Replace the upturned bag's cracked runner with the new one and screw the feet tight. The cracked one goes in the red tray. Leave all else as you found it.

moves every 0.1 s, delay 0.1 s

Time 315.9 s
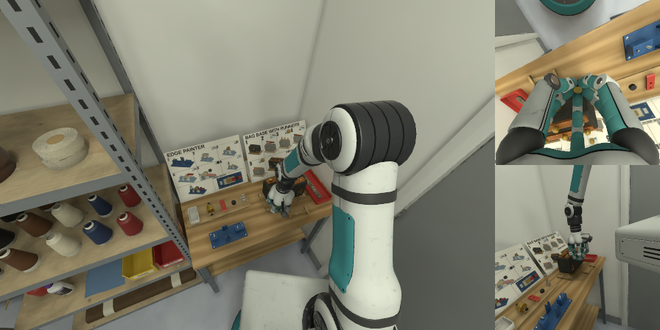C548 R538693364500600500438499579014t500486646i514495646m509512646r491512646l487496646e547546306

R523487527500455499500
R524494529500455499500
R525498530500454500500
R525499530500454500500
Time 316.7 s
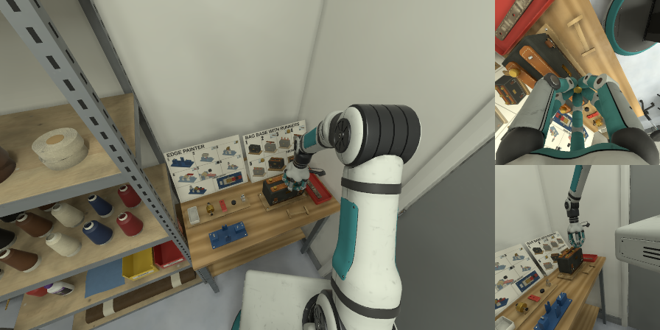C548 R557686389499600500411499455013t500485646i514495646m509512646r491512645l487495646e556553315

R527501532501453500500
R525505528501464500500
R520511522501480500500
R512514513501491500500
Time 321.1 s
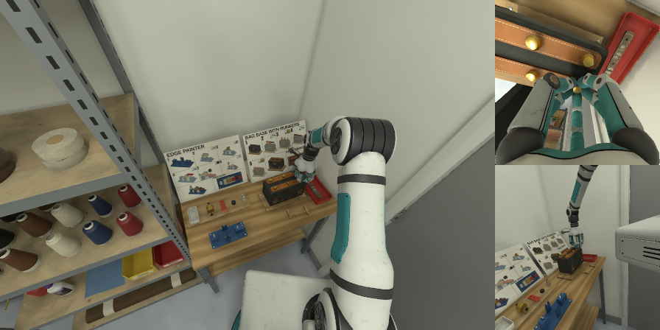C548 R571696406500600500594500467013t500485646i514495646m508512645r491511645l486494646e562568328

R501500499500551500500
R501499499500550500500
R501500499500550500500
R500500499500537500500
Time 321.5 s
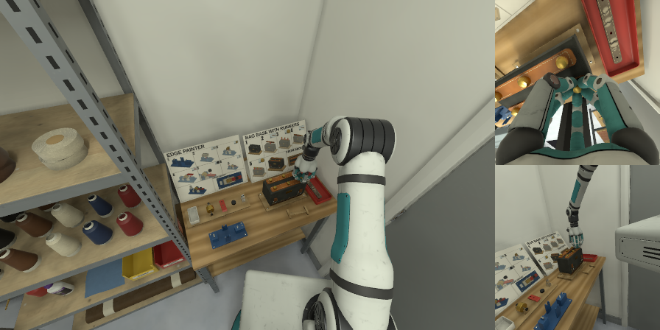C548 R571696406500600500544500410013t500485646i514495646m508512645r491512645l486495646e562568328

R500499499500517500500
hold
hold
R501500499t500503499i495501497m498496498r501498499l505501498
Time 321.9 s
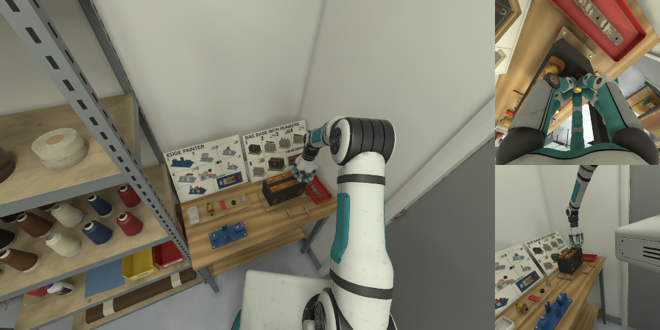C548 R571696406500600500512499401013t500485646i514495646m508512645r491512645l486495646e562568328

R501500499501498500500t500501500i499500500m499499500r500499500l501500500
R501500499501492500500t500499500i501500500m500501500r500501500l499500500
R501500499500484500500r500501500
R501500499500470500500t500499500i501500500m501500500r500501500
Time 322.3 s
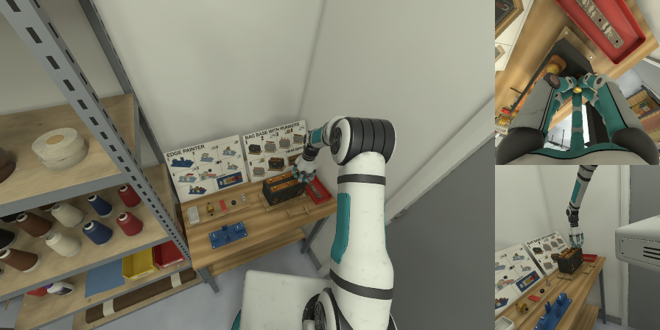C548 R571696406500600500520500402015t500484646i515495646m508513646r490512646l485495646e562568328

R500500499500456500500t500499500i501499500m501501500r499501500l499500500
R500499499500450500500t500497500i502499500m502502500r499502500l497499500
R501499499500449500500i502499500m502502500
R501498499500449501500
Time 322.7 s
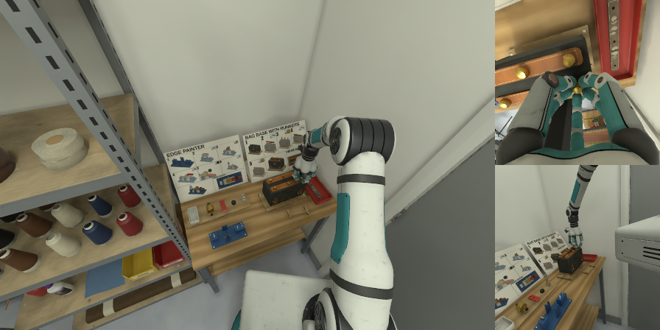C548 R571696406500600500575500434019t500482646i516494646m510515646r489514646l483494646e562568328

R501499498500449501500t500499500i502499500m502501500r499501500
R501499499500449500500t500499500i502500500r499502500l499500500
R501499499500449500500l499500500
R500499499500450500500t500499501m501501501r500501501
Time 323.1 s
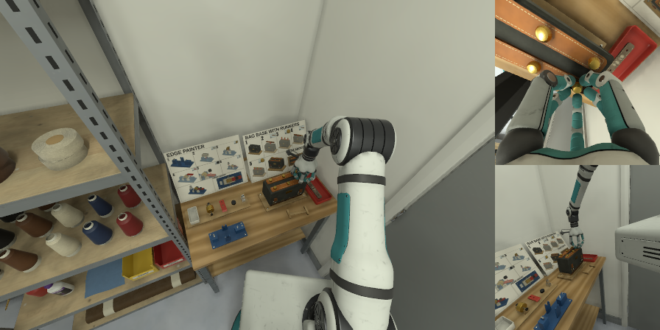C548 R571696406500600500600500506023t500481646i518494646m511516646r488516646l482494646e562568328

R501499499500450500500r500501501
R501499499500449500500i501500500l499500500
R501499499500449500500
R501499498500449500500
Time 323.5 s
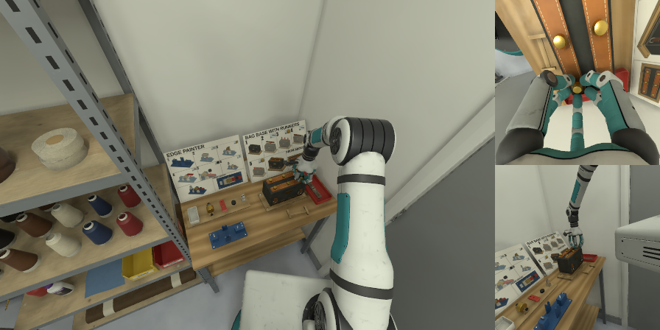C548 R571696406500600500568500574025t500480647i519494646m512517647r488517647l481494646e562568328

R500499498500449500500
R500499499500449500500
R501499499500449500500
R501499499500449500500
